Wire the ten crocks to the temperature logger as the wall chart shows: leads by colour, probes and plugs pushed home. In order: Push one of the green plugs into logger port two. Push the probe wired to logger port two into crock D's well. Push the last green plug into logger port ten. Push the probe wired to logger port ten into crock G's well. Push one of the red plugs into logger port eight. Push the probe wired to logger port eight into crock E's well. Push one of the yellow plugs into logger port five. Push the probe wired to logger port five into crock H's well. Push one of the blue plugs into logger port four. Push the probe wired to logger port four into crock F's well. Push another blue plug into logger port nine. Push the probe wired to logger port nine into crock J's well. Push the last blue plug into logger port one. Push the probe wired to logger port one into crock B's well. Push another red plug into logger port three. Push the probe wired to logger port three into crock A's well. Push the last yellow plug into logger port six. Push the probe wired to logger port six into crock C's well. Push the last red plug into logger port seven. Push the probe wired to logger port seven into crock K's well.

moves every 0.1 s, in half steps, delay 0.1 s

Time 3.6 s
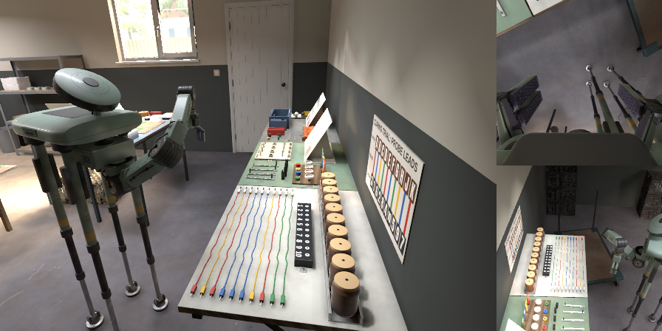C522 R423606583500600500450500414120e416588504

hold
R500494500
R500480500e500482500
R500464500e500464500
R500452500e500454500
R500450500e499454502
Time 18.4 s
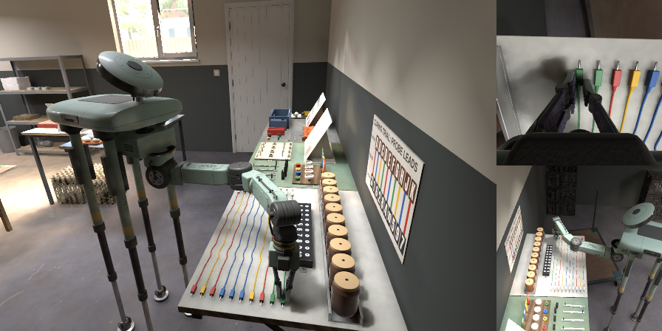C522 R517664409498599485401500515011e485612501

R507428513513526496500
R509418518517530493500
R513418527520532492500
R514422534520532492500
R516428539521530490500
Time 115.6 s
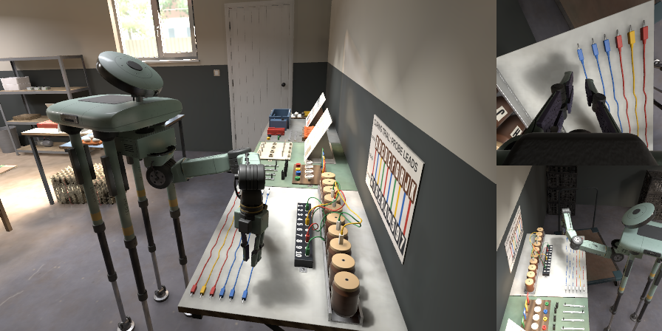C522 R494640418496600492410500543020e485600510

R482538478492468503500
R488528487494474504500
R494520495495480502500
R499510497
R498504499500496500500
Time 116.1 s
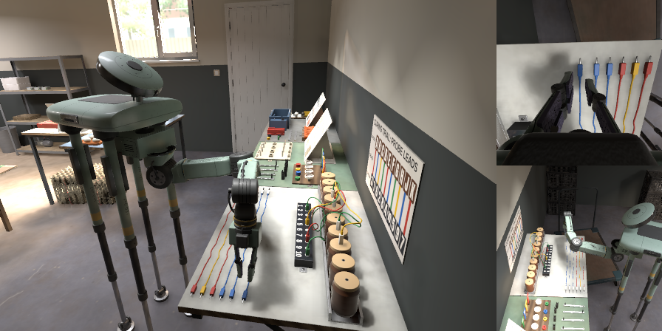C522 R490649413497599485402500518020e486604511

R500500500
hold
hold
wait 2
R503500499
hold
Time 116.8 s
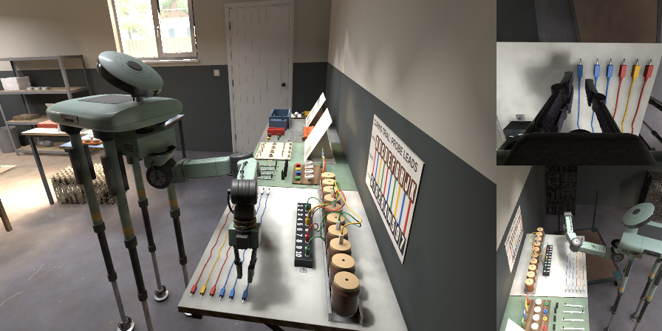C522 R490649413497599485401500516020e486605511

hold
hold
R497532501500504500500
R497564501498508499500e506528510
R499570502
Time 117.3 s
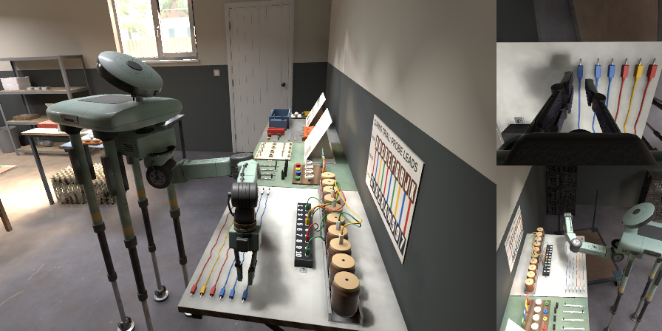C522 R490654413497599485402500518020e487606511

R499550502500502500500
R500530500
R500516500
R500508500
hold
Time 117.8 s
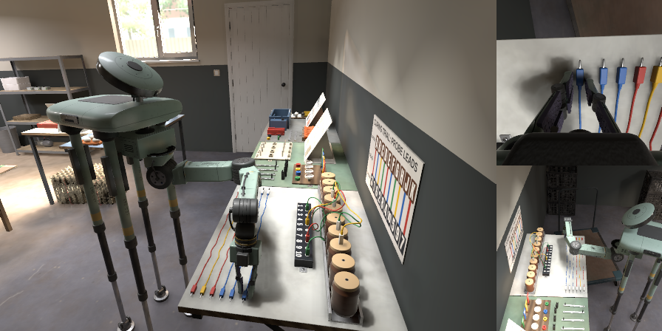C522 R490664413497599485402500520020e488612513

R500500500
R500500500500500500480
hold
hold
hold
hold
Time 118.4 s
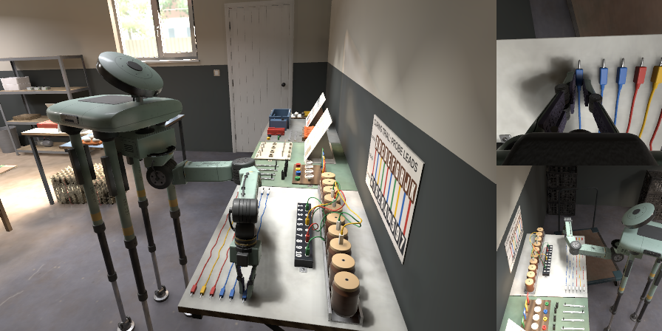C522 R490664413497599485402500520012e488612513

hold
hold
hold
hold
hold
R504480502500510500500
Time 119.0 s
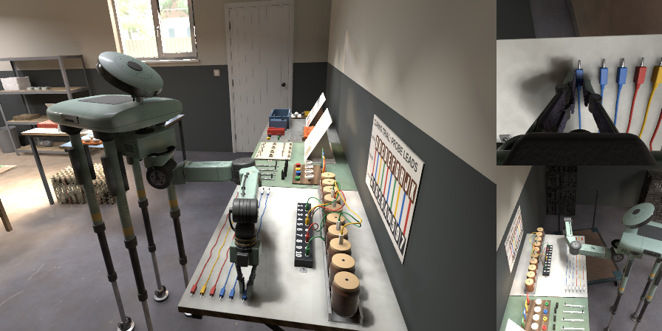C522 R490664413497599485402500520011e488612513

R507458504502520501500
R510440507504528500500
R514430512505534498500e493462492
R520424519506536496500e492456489
R522426522509536496500e489456490
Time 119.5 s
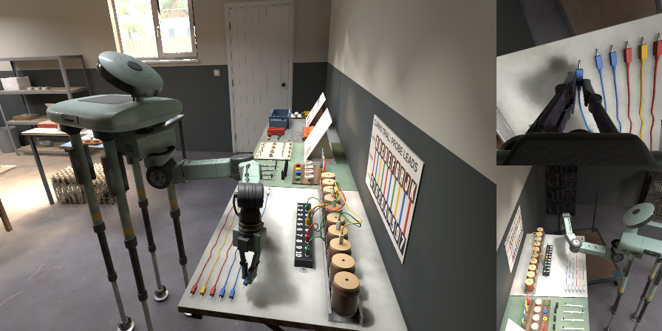C522 R493650416495599489409500542011e487607511

R525432526510534494500e489458490
R531430531512536490500e488458492
R534436539513534488500e489460499
R538438544513532487500e489458504
R543442548514530485500e490458511
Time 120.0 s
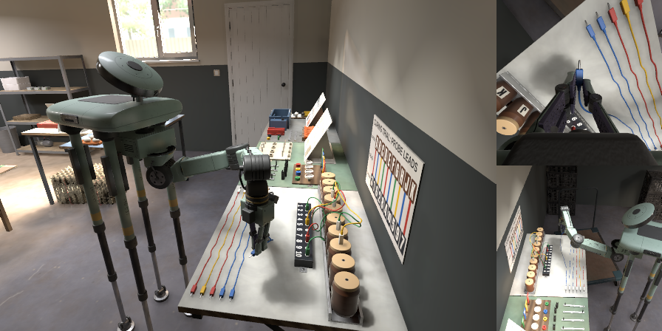C522 R501632424500600500428501569011e484596510

R543448553515530483500e491460518
R545452558517528479500e491462527
R545458561515526479500e494466535
R548462565514524476500e495468545
R550466570516522472500e494470555
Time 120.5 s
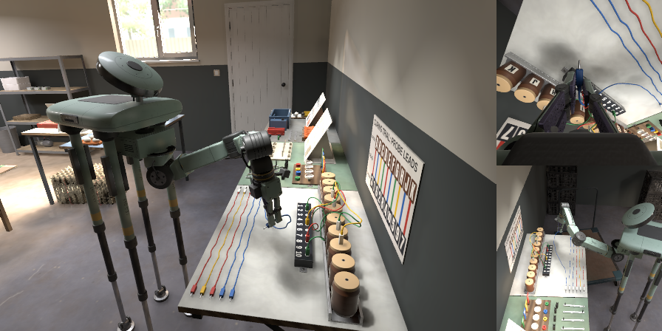C522 R513618440519597511449500586011e482585516

R548472569514520471500e494472560
R549478572515518470500e494476566
R547484571513516469500e492480570
R546490573512514468500e488482572
R544496569512512468500e486486572
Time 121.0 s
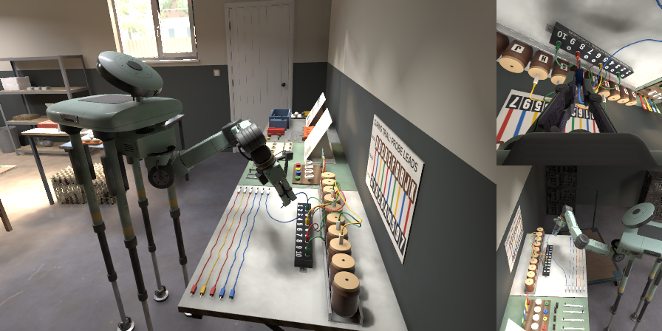C522 R526612459548586518465500594011e480578533

R542502568512510468500e494506569
R539508564511508465500e500522567
R537514564511506465500
R536520563511504465500e494518562
R534524562509504464500e500536558
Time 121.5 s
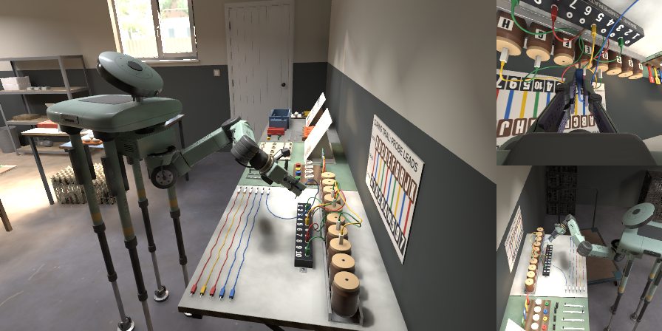C522 R537614478574563521473500596011e478580553

R530532556509502464500e499536551
R529542553509500464500
R525552548509500464500
R520564544509500464500
R516582535509498469500
